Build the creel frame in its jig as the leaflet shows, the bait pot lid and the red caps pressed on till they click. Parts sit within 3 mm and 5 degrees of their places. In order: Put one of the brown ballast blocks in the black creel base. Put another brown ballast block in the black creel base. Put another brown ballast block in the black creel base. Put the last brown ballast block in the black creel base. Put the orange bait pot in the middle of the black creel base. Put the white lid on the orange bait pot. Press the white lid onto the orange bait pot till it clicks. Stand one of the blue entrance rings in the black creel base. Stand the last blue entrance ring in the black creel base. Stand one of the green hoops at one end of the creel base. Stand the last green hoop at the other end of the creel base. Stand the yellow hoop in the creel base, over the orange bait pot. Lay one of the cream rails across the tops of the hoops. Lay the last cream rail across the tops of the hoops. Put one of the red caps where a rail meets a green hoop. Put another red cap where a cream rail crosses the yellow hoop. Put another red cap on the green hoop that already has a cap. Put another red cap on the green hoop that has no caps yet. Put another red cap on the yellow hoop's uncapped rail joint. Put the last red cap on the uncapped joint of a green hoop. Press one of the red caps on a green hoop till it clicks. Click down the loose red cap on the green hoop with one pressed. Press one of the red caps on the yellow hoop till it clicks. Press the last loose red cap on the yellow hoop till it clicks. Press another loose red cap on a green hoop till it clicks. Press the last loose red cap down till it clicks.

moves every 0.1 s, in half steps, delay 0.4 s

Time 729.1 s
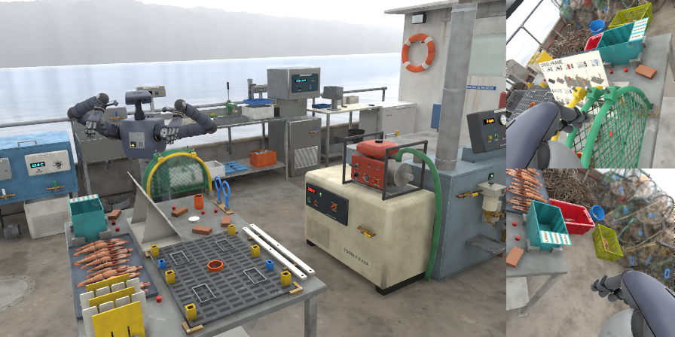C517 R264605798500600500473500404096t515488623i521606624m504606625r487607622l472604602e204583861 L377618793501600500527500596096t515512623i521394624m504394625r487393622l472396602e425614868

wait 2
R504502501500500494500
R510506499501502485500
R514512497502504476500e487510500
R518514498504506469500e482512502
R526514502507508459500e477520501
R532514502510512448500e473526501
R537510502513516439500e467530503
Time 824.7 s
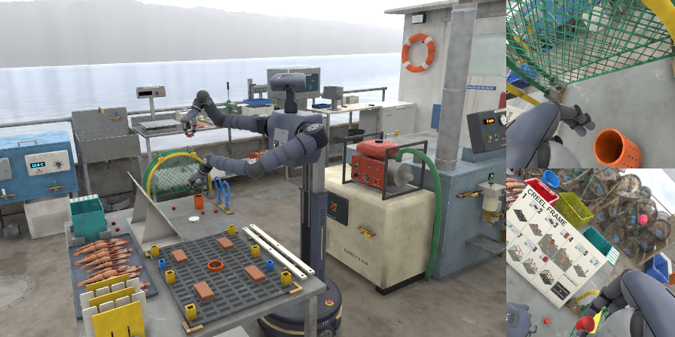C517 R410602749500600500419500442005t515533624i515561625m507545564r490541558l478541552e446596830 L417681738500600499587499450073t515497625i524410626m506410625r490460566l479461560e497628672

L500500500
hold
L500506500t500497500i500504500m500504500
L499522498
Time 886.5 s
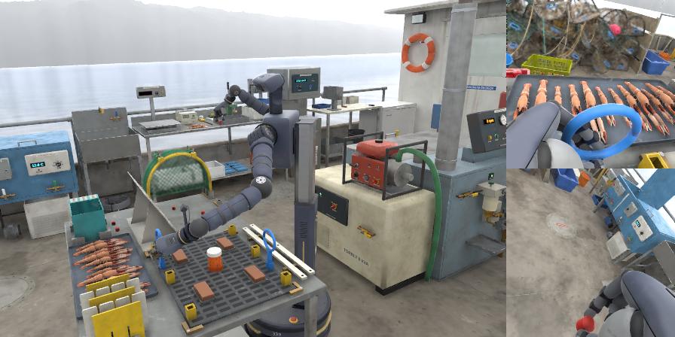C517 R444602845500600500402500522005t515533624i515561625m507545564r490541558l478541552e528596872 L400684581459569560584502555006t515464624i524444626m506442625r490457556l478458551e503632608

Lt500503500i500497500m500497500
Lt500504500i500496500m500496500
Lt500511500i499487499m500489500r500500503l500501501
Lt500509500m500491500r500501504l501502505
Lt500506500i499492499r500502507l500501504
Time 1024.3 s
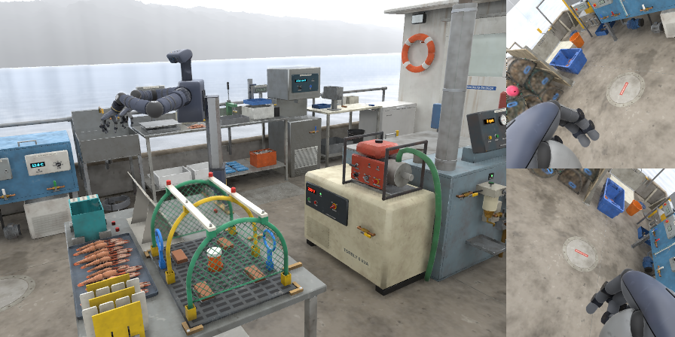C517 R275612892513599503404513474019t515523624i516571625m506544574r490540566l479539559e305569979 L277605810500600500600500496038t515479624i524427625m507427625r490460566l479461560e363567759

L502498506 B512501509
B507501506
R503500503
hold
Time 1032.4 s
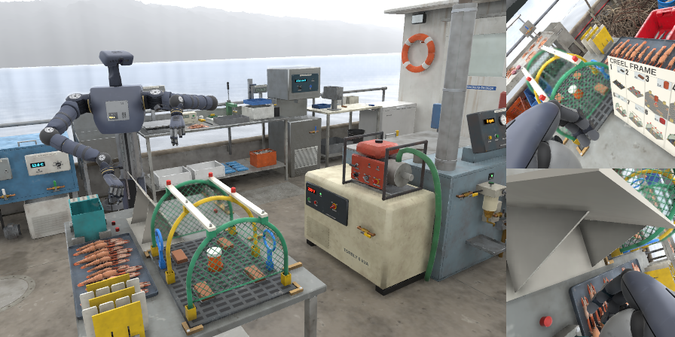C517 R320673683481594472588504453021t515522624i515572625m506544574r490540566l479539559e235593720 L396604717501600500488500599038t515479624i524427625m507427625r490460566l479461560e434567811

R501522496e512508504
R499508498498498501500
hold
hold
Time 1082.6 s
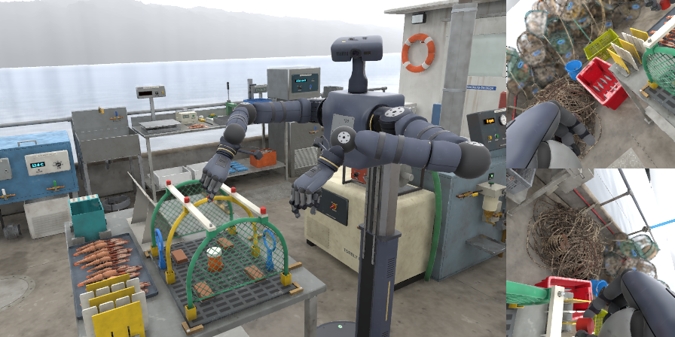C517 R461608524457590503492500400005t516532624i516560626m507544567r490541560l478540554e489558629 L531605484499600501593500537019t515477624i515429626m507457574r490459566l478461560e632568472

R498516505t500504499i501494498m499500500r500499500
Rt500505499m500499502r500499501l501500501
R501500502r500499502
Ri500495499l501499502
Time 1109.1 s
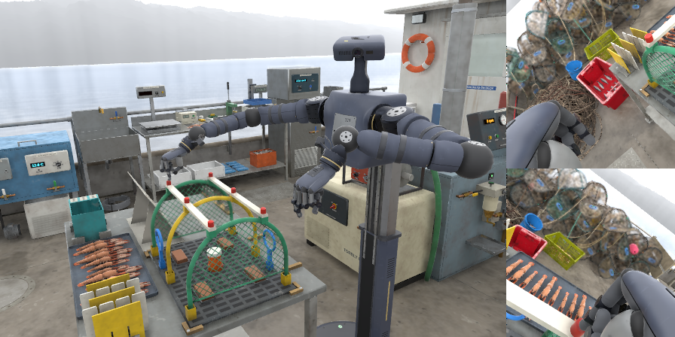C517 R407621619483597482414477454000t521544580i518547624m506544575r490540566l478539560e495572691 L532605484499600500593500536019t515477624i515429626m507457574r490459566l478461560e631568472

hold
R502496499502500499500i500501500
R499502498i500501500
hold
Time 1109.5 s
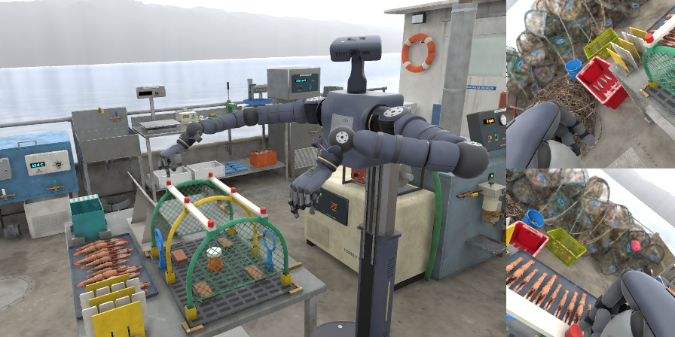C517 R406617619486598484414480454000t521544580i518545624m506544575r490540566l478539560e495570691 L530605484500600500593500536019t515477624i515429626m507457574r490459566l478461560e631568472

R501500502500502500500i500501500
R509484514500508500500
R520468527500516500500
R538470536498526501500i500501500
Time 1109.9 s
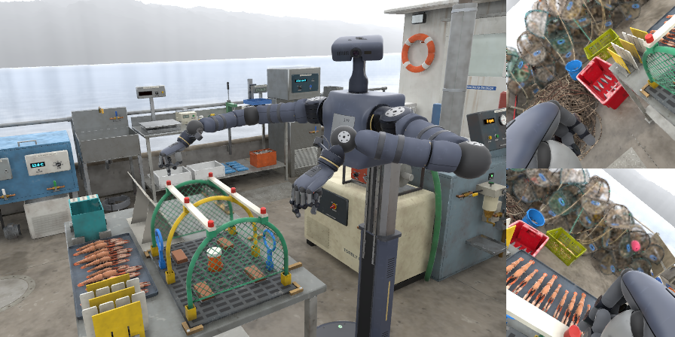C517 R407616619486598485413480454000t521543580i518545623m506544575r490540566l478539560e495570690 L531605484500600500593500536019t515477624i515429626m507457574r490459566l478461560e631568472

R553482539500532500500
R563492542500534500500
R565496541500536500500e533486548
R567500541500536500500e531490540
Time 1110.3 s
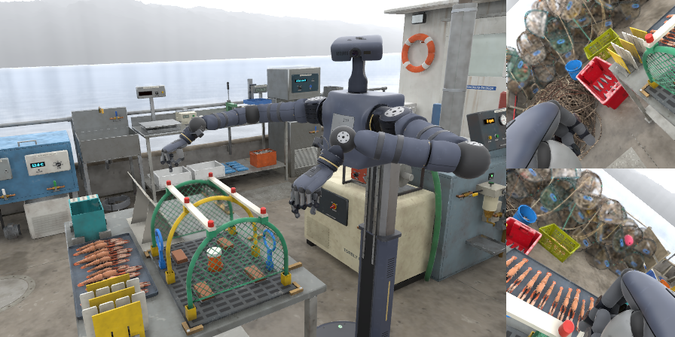C517 R409612623484598486410480462000t521543580i518544623m506544575r490540566l478539560e496568694 L531605484500600500593500536019t515477624i515429626m507457574r490459566l478461560e631568472

R570504537499536498500e529496535
R574510532499536498500
R575514527501536497500
R571520522501534497500
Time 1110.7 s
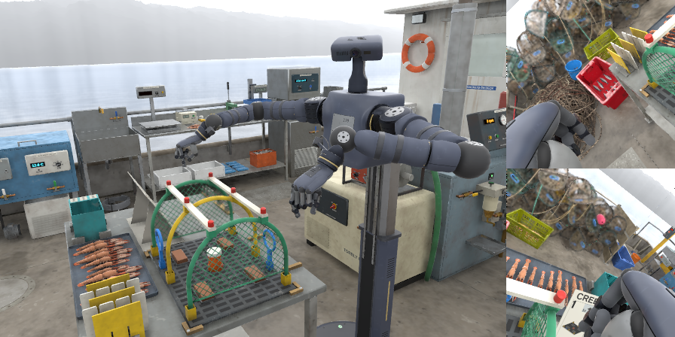C517 R423610632480598490403479486000t521543580i518544623m506544575r490540566l478539560e503566705 L531605484500600500593500536019t515477624i515429626m507457574r490459566l478461560e631568472

R565524518501532497500
R553522512501524497500
R538518506501516497500
R520510502
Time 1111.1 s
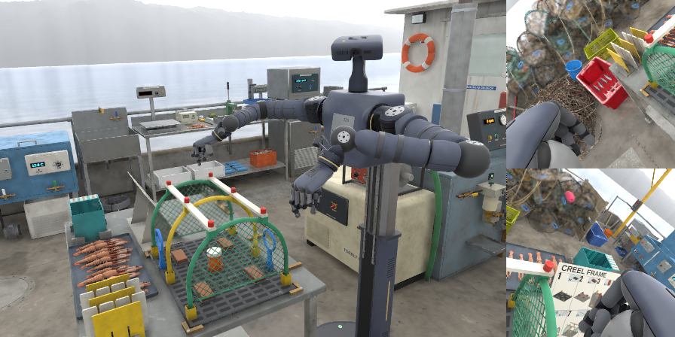C517 R439612639479598495403479513000t521543580i518544623m506544575r490540566l478539560e508566711 L531605484500600500593500536019t515477624i515429626m507457574r490459566l478461560e631568472

R506504500
R500502500500502500500
hold
R500500500
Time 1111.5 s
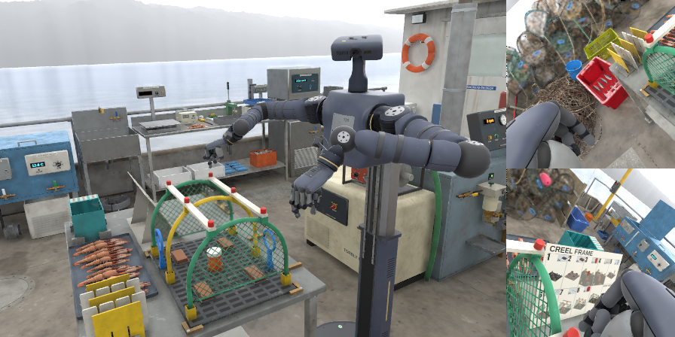C517 R449616641478598499406480528000t521543580i518544623m506544575r490540566l478539560e509567712 L531605484500600500593500536019t515477624i515429626m507457574r490459566l478461560e631568472

R500502500
R500512500
R502526499501498497500
R502530499
R500528500
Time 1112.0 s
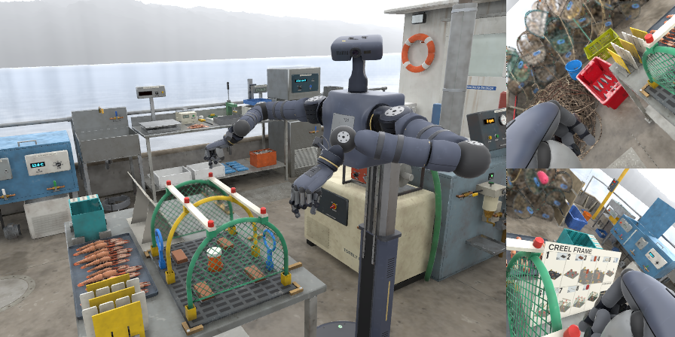C517 R449616641478598499407480529000t521543580i518544623m506544575r490540566l478539560e509568711 L531605484500600500593500536019t515477624i515429626m507457574r490459566l478461560e631568472

R500526500
R502534499i499502501
R501540502
R499548503i499502501
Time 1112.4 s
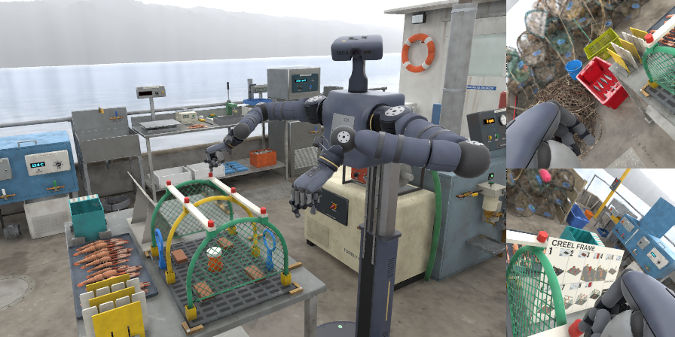C517 R449621641479598499406480528000t521543580i518544623m506544575r490540566l478539560e509569711 L531605484500600500593500536019t515477624i515429626m507457574r490459566l478461560e631568472

R498550505i499504501
R498546505
R498526505
R496502506e498490501
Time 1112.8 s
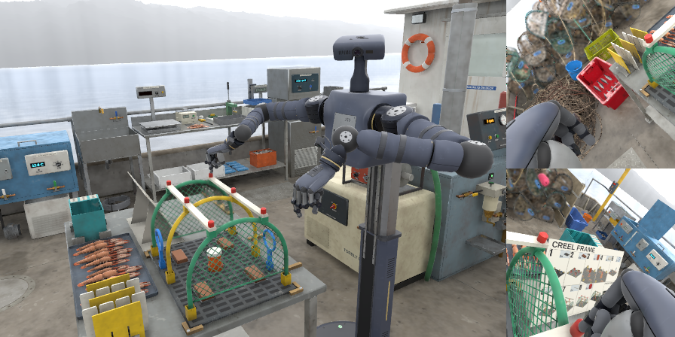C517 R449621640476597498407478528000t521543581i518544623m506544575r490540566l478539560e509569711 L532605484499600500593500536019t515477624i515429626m507457574r490459566l478461560e631567472

R496482506i499504501
R497466503500500500500
R503470501i500502501
Ri500501500
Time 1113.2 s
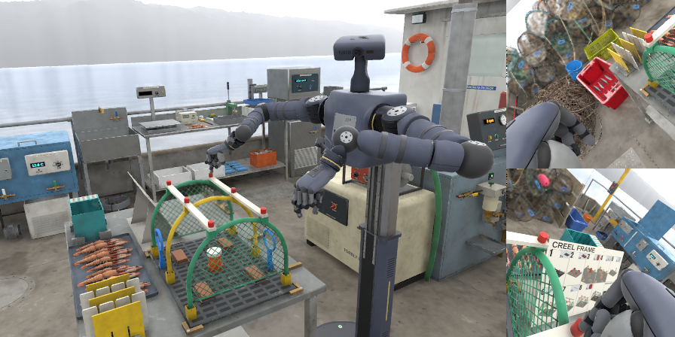C517 R450621640477597498407478528000t521543581i518545624m506544575r490540566l478539560e509570711 L532605484499600500593500536019t515477624i515429626m507457574r490459566l478461560e631568472

Ri500502501
hold
hold
hold
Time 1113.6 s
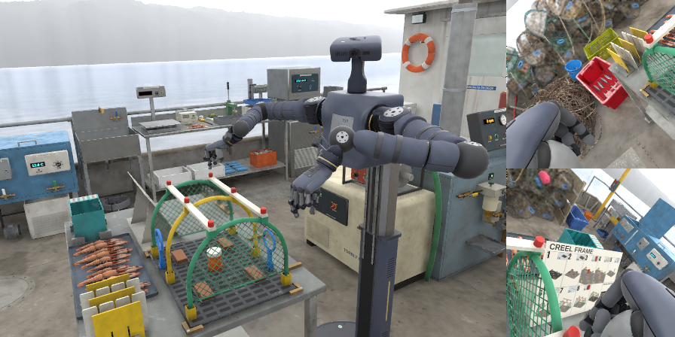C517 R449617641479598499406480528000t521543580i518546624m506544575r490540566l478539560e509567711 L531605484500600500593500536019t515477624i515429626m507457574r490459566l478461560e631568472

R500500500
R500500500
hold
hold
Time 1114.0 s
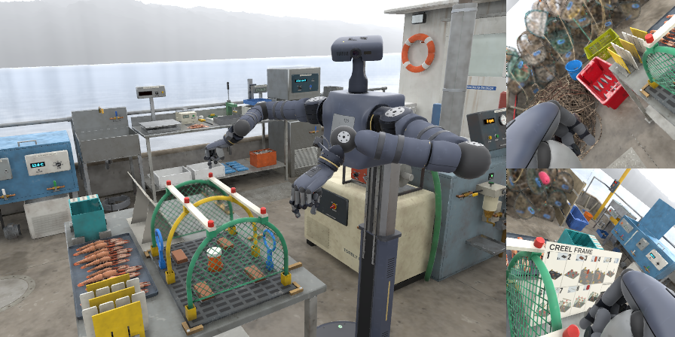C517 R449616641479598499406480528000t521544580i518548625m506544575r490540566l478539560e509567711 L531605484500600500593500536019t515477624i515429626m507457574r490459566l478461560e631568472

hold
R517492488
R537480473
R556466460
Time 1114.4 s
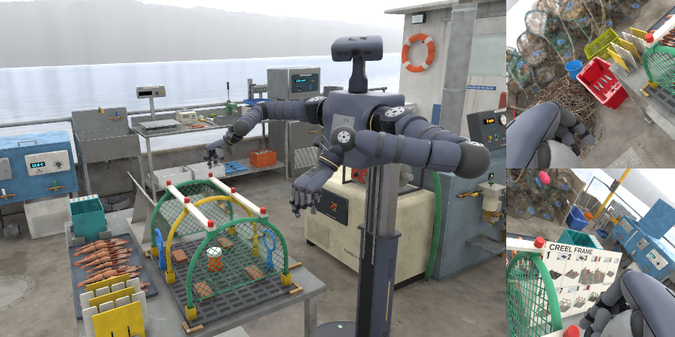C517 R449616641479598499406480528000t521544580i518548625m506544575r490540566l478539560e509567711 L531605484500600500593500536019t515477624i515429626m507457574r490459566l478461560e631568472

R565460450
R572458446
R572458446e460492444
R567462449e459490442
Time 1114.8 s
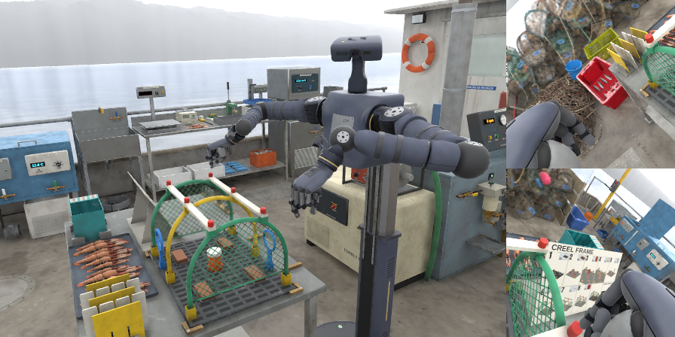C517 R452614638479598499406480528000t521544580i518548625m506544575r490540566l478539560e508567710 L531605485500600500593500536019t515477624i515429626m507457574r490459566l478461560e631568472

R560464454e461486441
R549472464e469480447
R534482476e478464461
R517492488e489470480
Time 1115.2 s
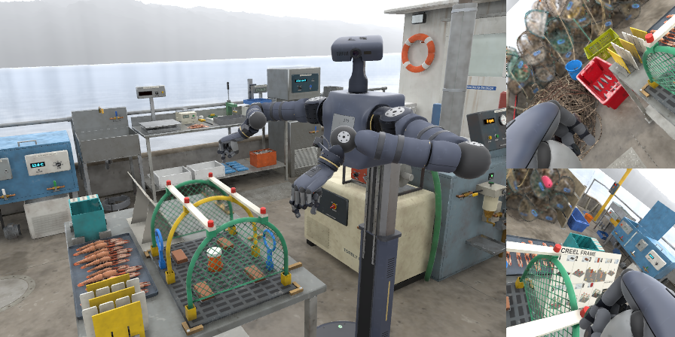C517 R467605627478598499406479528000t521544580i518548625m506544575r490540566l478539560e501567702 L531605484500600500593500536019t515477624i515429626m507457574r490459566l478461560e631568472

R506496498
hold
hold
hold
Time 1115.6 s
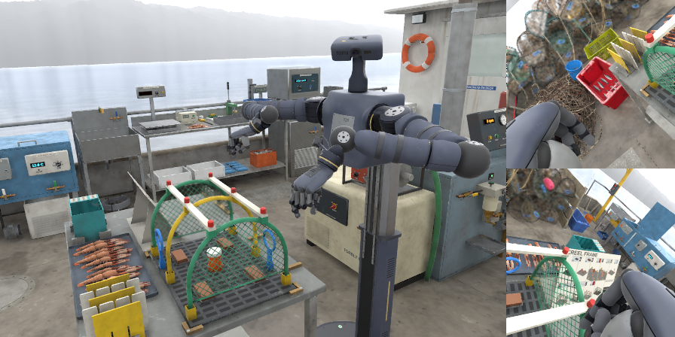C517 R478599619478598499406479528000t521544580i518548625m506544575r490540566l478539560e494562691 L531605484500600500593500536019t515477624i515429626m507457574r490459566l478461560e631568472

hold
R501498497
hold
R502498499
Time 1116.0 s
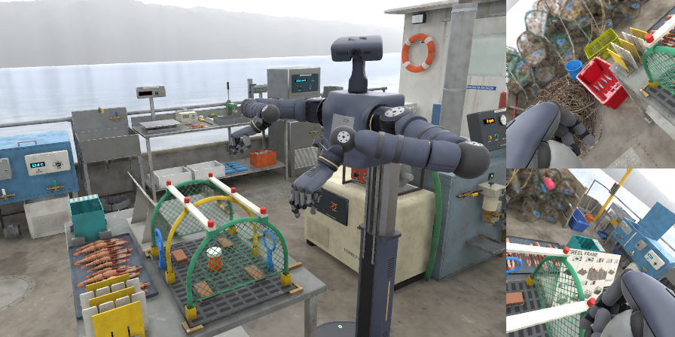C517 R479599619478598499406480528000t521544580i518548625m506544575r490540566l478539560e494560690 L531605484500600500593500536019t515477624i515429626m507457574r490459566l478461560e631568472

hold
R500500500
hold
Rt500501502i499503501
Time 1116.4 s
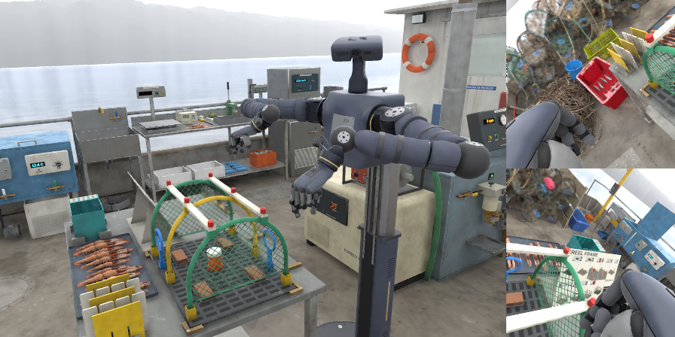C517 R479599619479598499406480528000t521544580i518548625m506544575r490540566l478539560e494560690 L531605484500600500593500536019t515477624i515429626m507457574r490459566l478461560e631568472

Rt499499515i499517504m500501511r500499505l500499501
Rt497483537i500536504m498511532r499502526l501497514
Rt495455541i502546500m498541547r498529551l498510538
Rt496449526i504540496m498554538r497557549l495544546
Rt498462506i504524495m500544516r499556527l493565526
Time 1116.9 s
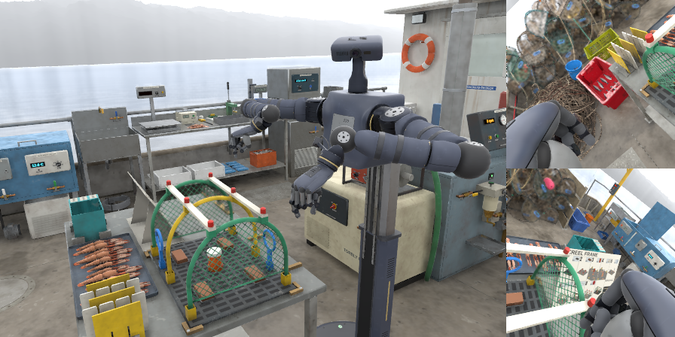C517 R479599619479598499406480528000t521544582i517550625m506544575r490540566l478539560e494560690 L531605484500600500593500536019t515477624i515429626m507457574r490459566l478461560e631568472

Rt499482498m500523502r500535505l496549506
Rt499492498m500513499r500516498l500524494
Rr500510498l500509495
hold
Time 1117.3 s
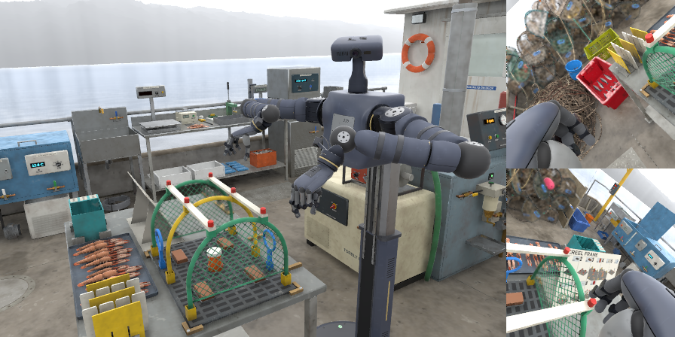C517 R479599619479598499406480528079t516500625i519600626m504588626r488579623l474563608e494560690 L531605484500600500593500536019t515477624i515429626m507457574r490459566l478461560e631568472

hold
hold
hold
hold
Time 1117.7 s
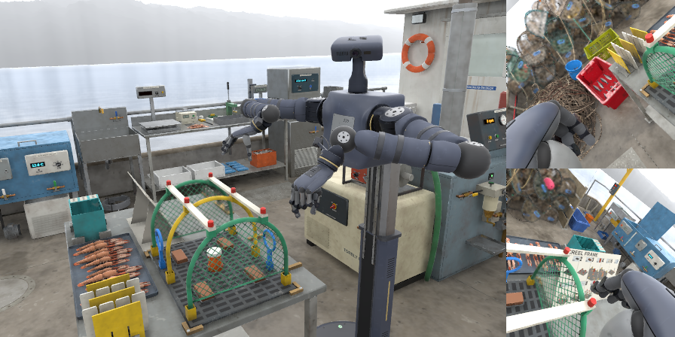C517 R479599619479598499406480528096t515488623i521604625m504606625r488605622l473600605e494560690 L531605484500600500593500536019t515477624i515429626m507457574r490459566l478461560e631568472

hold
hold
hold
hold
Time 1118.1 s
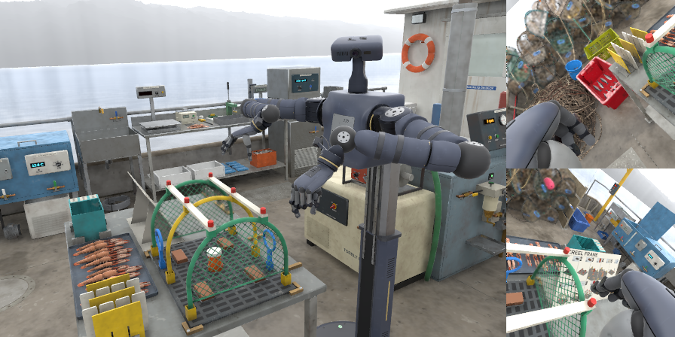C517 R479599619479598499406480528096t515488623i521604625m504607625r488606621l473601604e494560690 L531605484500600500593500536019t515477624i515429626m507457574r490459566l478461560e631568472

hold
hold
hold
hold
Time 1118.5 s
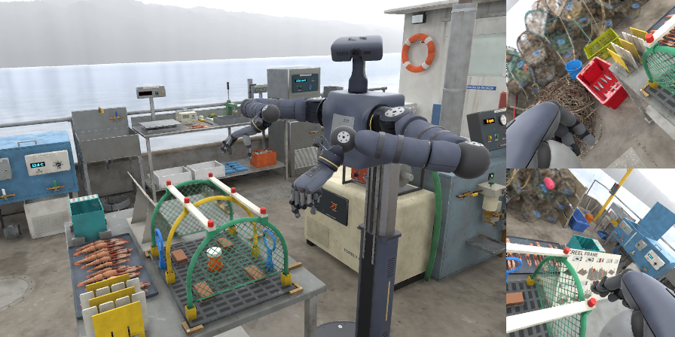C517 R479599619479598499406480528096t515488623i521604625m504607625r488606621l473601604e494560690 L531605484500600500593500536019t515477624i515429626m507457574r490459566l478461560e631568472

done
